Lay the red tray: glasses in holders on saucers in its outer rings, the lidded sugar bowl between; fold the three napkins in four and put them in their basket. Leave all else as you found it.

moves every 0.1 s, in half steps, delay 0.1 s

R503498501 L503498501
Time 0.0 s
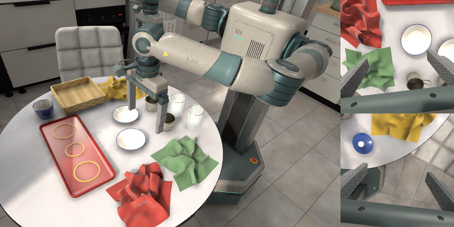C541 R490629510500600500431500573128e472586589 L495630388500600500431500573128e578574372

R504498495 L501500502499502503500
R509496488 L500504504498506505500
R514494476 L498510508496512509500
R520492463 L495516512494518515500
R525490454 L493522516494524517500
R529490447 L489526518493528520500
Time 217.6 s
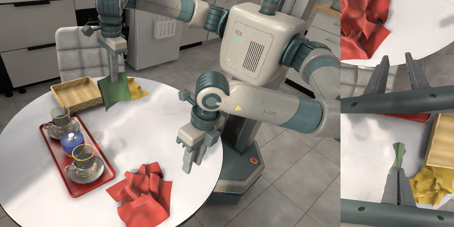C541 R463625434500600499439500579002e463571519 L533640352500600500573500568036e618581349

R476496511497518499500
R468498516495524498500
R458498519495528498500
R452498520493532499500
R450496521493534499500
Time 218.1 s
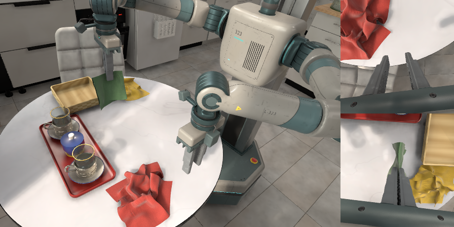C541 R457625436501600497449503586002e462572522 L533640352500600500573500568036e618581349

R448496522493534499500
R450496521495534498500
R450498521496534500500
R448498522494536501500
R448498522494536501500
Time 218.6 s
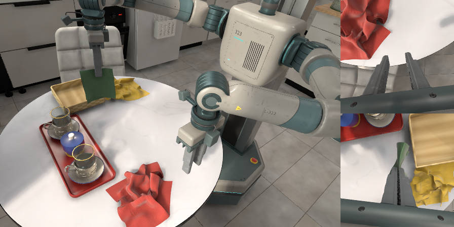C541 R446625440500600493472507596002e461573528 L533640352500600500573500568036e618581349

R448496522493536499500
R448496522493534499500
R448496522493534499500
R448496522493534499500
R448496522493536499500
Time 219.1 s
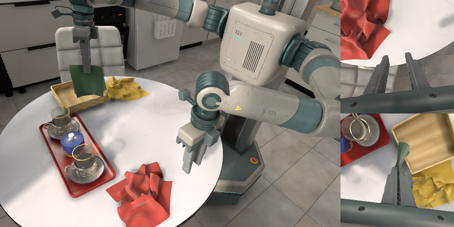C541 R435625444498599488496512599002e461574533 L533640352500600500573500568036e618581349

R448496522495536498500
R449496520493536499500
R449496515494534501500
R448498509492536502500
R447500500491536505500
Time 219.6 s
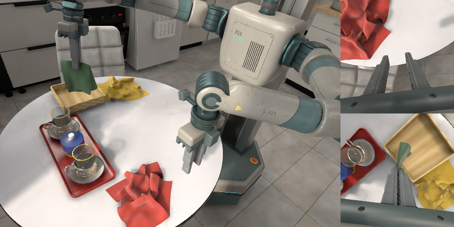C541 R424624448496599484522516596002e461575536 L533640352500600500573500568036e618581349

R446502494488538507500
R445502488487536510500
R446502487487538510500
R445502485487538510500
R445502483487538510500e500498479
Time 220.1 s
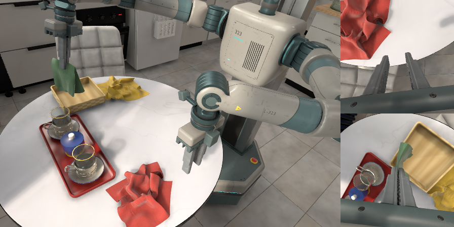C541 R412625447487597479545525586002e460576535 L533640352500600500573500568036e618581349

R445504483487536510500e500500479
R447502484487536510500
R448504486488536511500
R451508486489534509500
R456514488491530508500
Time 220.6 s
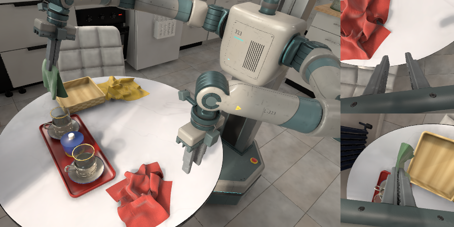C541 R400626443475594475564535568002e460576533 L533640352500600500573500568036e618581349

R469526490494520506500
R481536495496512505500
R495542498
R504544502
R515536510498500501500
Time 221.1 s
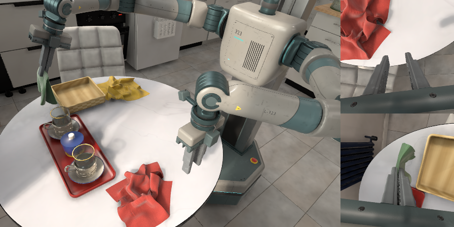C541 R393633441468591475572540556002e460579530 L533640352500600500573500568036e618581349

R527528519498500501500
R536518528
R543512531497500502500
R546510533
R546512533497500502500
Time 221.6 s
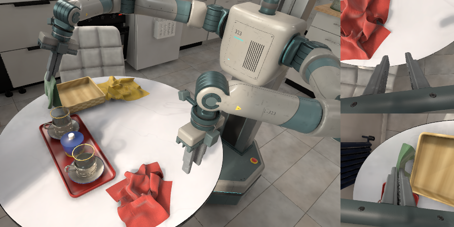C541 R398639445467591474572542556002e459583539 L533640352500600500573500568036e618581349

R546512533
R544514533498500504500
R543518531498500504500
R542524529496500505500
R541526527496500505500
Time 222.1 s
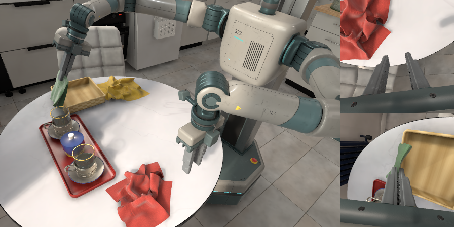C541 R407642452465589472571545555002e460585551 L533640352500600500573500568036e618581349

R539528528494500506500
R539528528494500506500
R539528528495500507500
R538528527497500506500
R538530527497500506500
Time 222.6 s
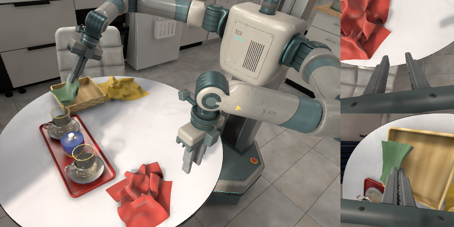C541 R415648458461587469568550553002e462588562 L533640352500600500573500568036e618581349

R537530525494500506500
R535532526494500506500e509514536
R534530524494500506500e509510532
R532526523496500505500
R526520517
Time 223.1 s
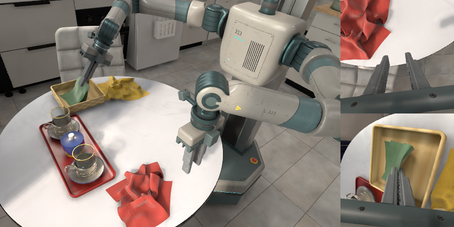C541 R422655464457584466566555551002e464591570 L533640352500600500573500568036e618581349

R520514514498500504500
R514508508
hold
hold
hold
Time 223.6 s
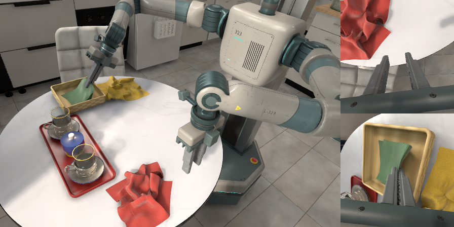C541 R425659466455582465565557550002e465593574 L533640352500600500573500568036e617581349

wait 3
R502496499
hold
hold
R504498500502500499500
R504500500502500496500
R505504502507500492500
R504508502509500488500
R505510502512500484500
R506512503515500482500
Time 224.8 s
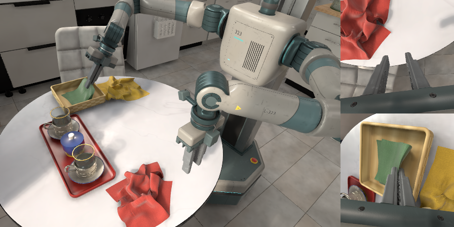C541 R426660466458585467567553552002e465592573 L533640352500600500573500568036e617581349

R506512503516500479500
R506512503518500478500
R506512503518500478500
R505512502516500479500
R505510502513500483500
